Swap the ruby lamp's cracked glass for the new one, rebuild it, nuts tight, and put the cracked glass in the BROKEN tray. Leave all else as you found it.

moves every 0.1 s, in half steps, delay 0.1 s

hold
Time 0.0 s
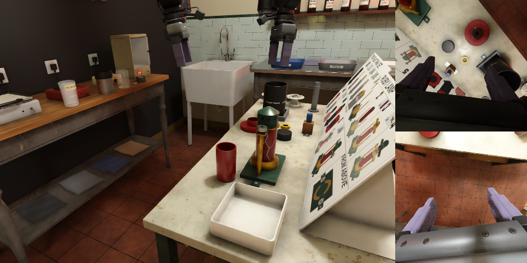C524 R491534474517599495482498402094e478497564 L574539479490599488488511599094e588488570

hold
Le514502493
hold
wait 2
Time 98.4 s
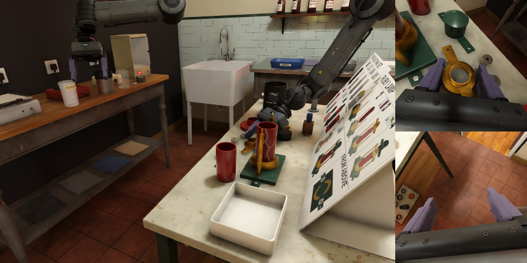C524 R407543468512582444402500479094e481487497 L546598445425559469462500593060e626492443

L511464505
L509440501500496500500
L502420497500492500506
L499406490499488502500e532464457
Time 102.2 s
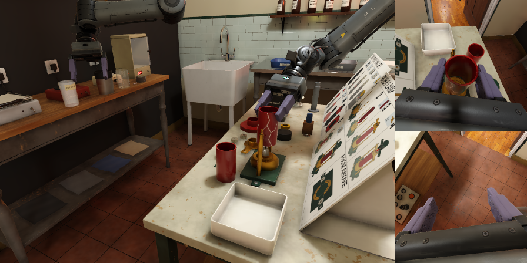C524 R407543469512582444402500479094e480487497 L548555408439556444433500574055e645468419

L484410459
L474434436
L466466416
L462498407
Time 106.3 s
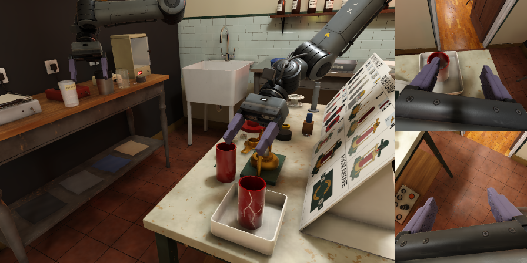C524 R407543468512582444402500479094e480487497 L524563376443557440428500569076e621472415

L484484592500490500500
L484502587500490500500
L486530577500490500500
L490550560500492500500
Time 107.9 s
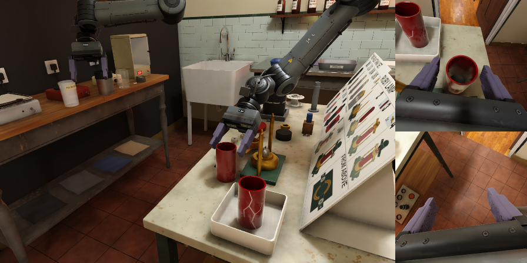C524 R407543468512582444402500480094e481487497 L518582398449557435421500561076e607487432

hold
hold
L500500500500500500475
hold
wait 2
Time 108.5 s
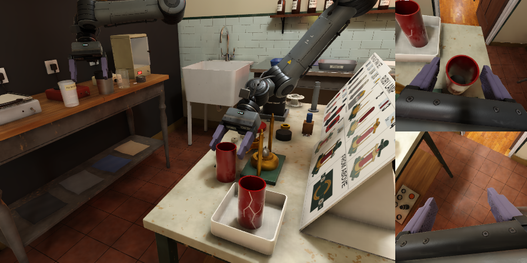C524 R407543468512582444402500479094e481487497 L518582397450557435421500561076e606487433

hold
hold
hold
hold
L500500500500500500494
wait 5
L501490498
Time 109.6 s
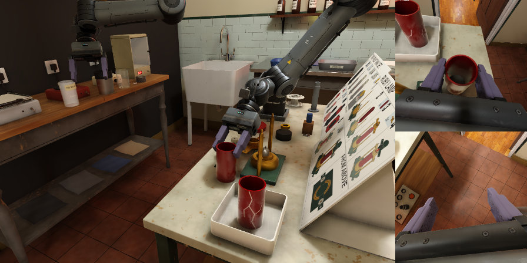C524 R407543468512582444402500480094e481487497 L518582397449557435421500561055e606487433

L501474498
L501450498
L502430501500502500500
L505416503500506500500
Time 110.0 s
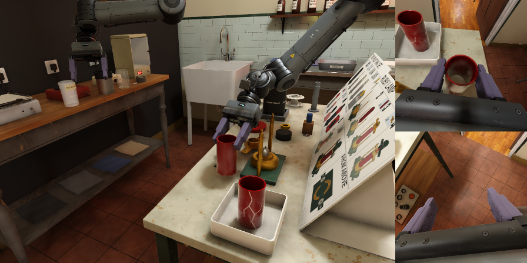C524 R407543468512582444402500479094e480487497 L519572398449557436421500562055e612483426

L509406504499508502500e546452446
L518404505499508502500
L528408508500508500500
L544420516500508500500
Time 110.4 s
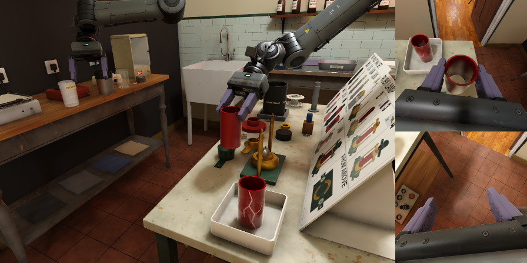C524 R407543468512582444402500479094e480487497 L522554399446557438425500566055e620475417

L560434522499508502500
L575464527499508502500
L583494530498508499500
L575534527498508499500
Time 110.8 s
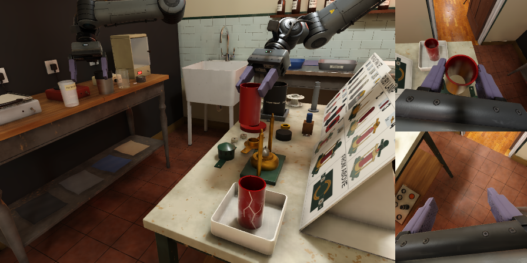C524 R407543468512582444402500479094e480487497 L536542404442557442429500570055e635466413

L556566519500506500500
L535582513500506500500e494526517
L516588508e476534518
L505582503500502500500e472538522
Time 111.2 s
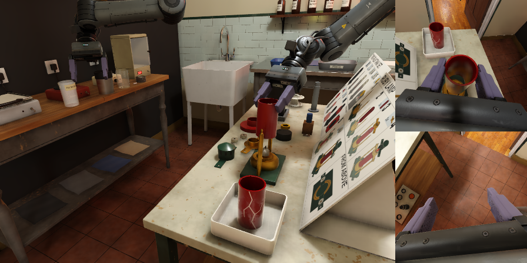C524 R407543468512582444402500480094e481487497 L547557408439557444433500574055e641468416

L502566501e474532522
L502538501
hold
L501500498
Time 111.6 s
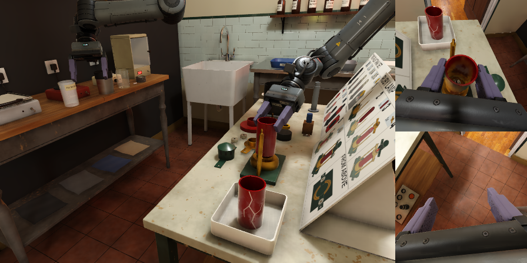C524 R407543469512582444402500480094e481487497 L547569408439557445433500574055e636475421

hold
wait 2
L500500500
L500502500
L500508500
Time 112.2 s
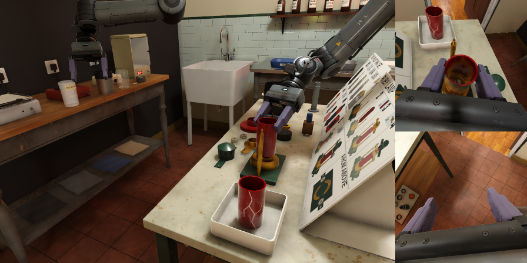C524 R407543468512582444402500479094e481487497 L548569408439557445433500574055e636475421

L500512500
L500510500
L499508502
L500508500
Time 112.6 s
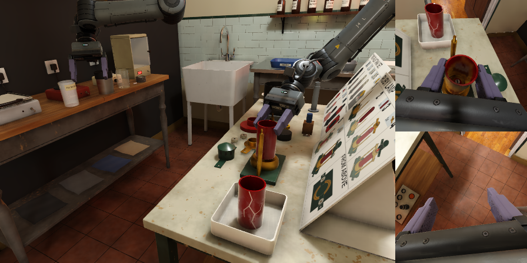C524 R407543468512582444402500480094e481487497 L548571408439557445433500574055e635476421

L500506500
L500502500
hold
L500500500
hold
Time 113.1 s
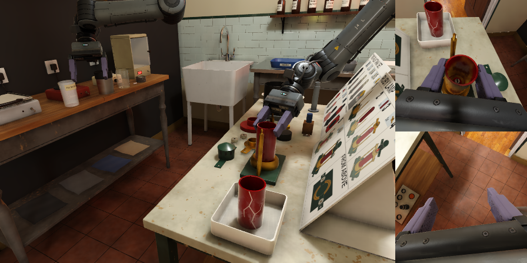C524 R407543468512582444402500479094e481487497 L547572408439557445433500574055e634476422

L500500500500500500521
hold
hold
hold
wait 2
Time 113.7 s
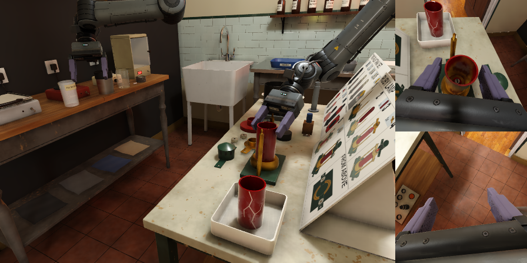C524 R407543468512582444402500479094e481487497 L547572408439557445433500574076e634476422

hold
hold
L503472502
L506442509
L507438530500504500500
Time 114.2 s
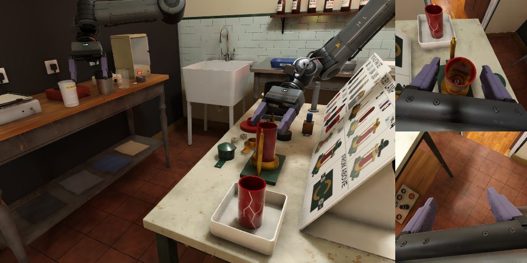C524 R407543468512582444402500479094e480487497 L548566409439557445433500574076e637473420

L502446556501510498494
L503456578501516498500
L503466588501522498489e530496512
L503486592502526497500
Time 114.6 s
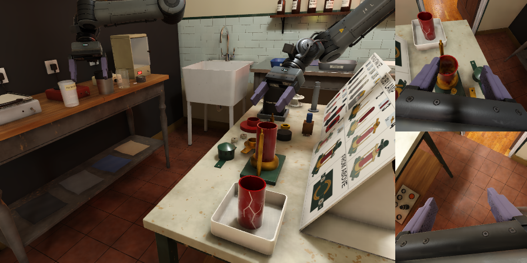C524 R407543468512582444402500479094e480487497 L549557422435558451440501580071e642471419

L503506588501524498495
L502540575500524500500e506524528
L500570559503526499500e498530529
L500586540503526499500e481526519
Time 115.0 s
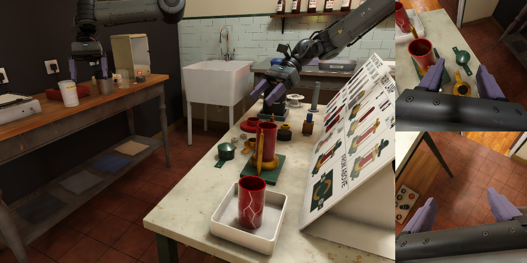C524 R407543469512582444402500479094e481487497 L550564441427560467459500591061e644475426

L500588526500526500500e468526513
L501592517500524500500e463528517
L501590513500520500500e463530521
L500572507500514500500
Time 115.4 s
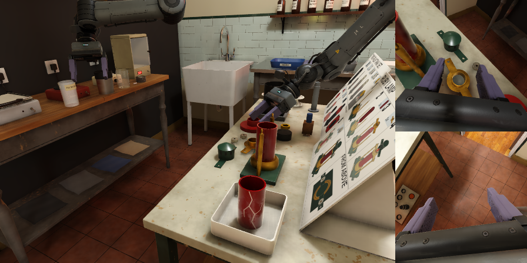C524 R407543468512582444402500480094e481487497 L549584446422559480476500597061e636482430

L501552503501508498500
L501528498
hold
hold
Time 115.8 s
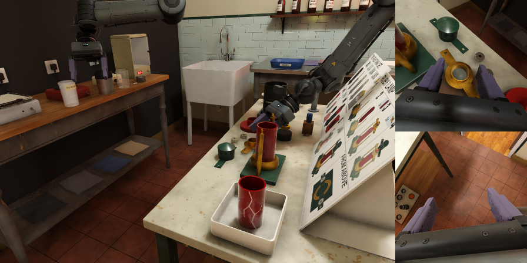C524 R407543468512582444402500480094e481487497 L550591446422560483479500598061e633485433

hold
L494514498
L488530497
L484530499
L489522498
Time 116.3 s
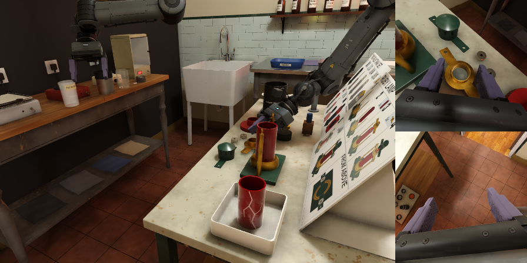C524 R407543468512582444402500480094e481487497 L548595446422560483479500598061e630488436

L497514498
L497508501
L498504499
hold
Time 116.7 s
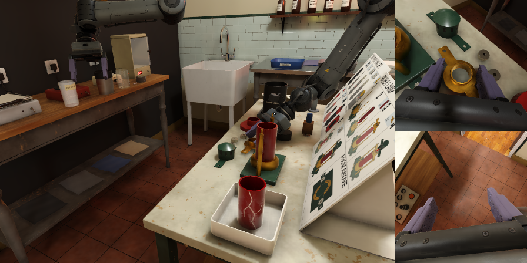C524 R407543468512582444402500480094e481487497 L547598445422560483479500598061e628489438

hold
L500500500500500500475
hold
hold
hold
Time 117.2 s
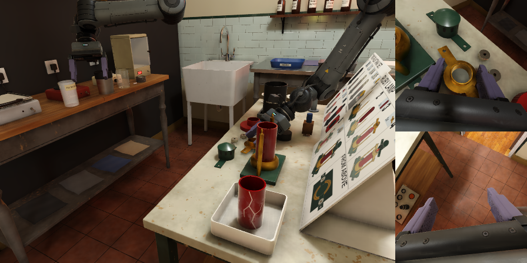C524 R407543468512582444402500479094e481487497 L546598445422560483479500598055e628489438

hold
hold
hold
L500500500500500500490
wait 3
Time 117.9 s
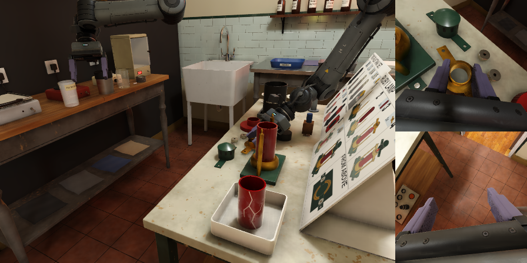C524 R407543468512582444402500479094e481487497 L546598445422560483479500598041e628489438

hold
L500488500
L500472500
L501452498
L499432497499498502500
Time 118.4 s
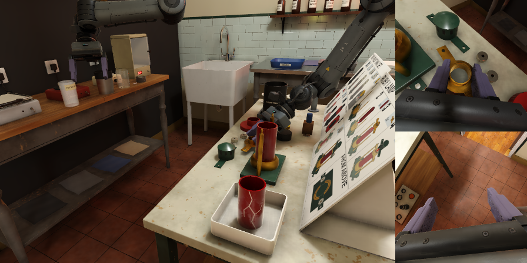C524 R407543469512582444402500479094e480487497 L546595445422560483479500598041e630488436

L500414493499494502500
L499406490500492500500e536454454
L499404483502492501500
L498406473501492503500
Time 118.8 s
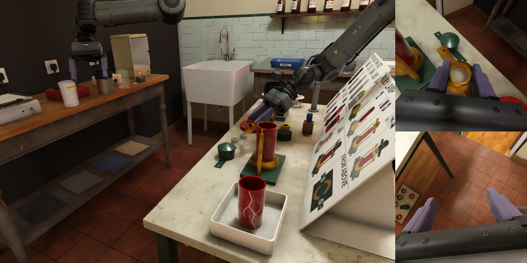C524 R407543468512582444402500479094e480487497 L547577444423560480475500597041e638479426

L500412460499492502500
L498422447500492500500
L500448426500492500500
L501476410500492500500e510460473
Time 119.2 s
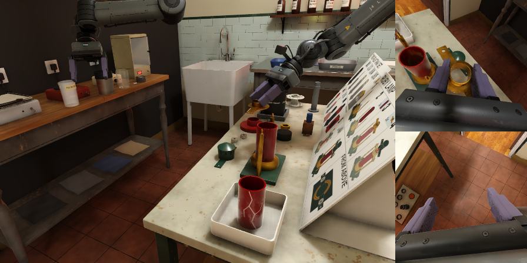C524 R407543468512582444402500479094e480487497 L547556433424560475468500595041e648465417

L499498405499492502500e499470476
L499510405500492500500
L500520429
L501524453500498500500
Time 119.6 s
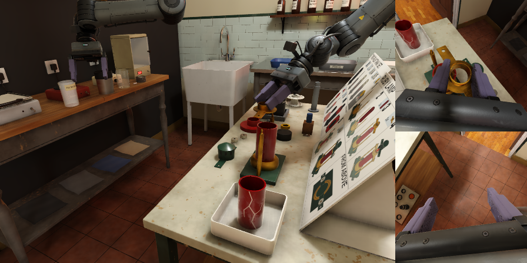C524 R407543468512582444402500479094e481487498 L547556415426560470463500593041e647461414

L500518478
hold
hold
hold
